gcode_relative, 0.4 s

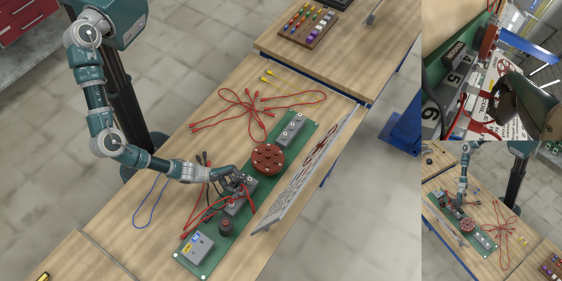R 662 -194 923, 95 -20 -23, 24 96 12, 0, tips 16 37 106, 19 54 108, 7 45 63, -10 42 56, -22 41 51. Base. Camera 888 -722 2181, -30 44 -85, 87 49 -5

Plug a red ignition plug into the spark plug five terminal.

G91 G1 X-0.3 Y0.2 Z2.8 A-0.6 B0.1 C0.0 S0.2
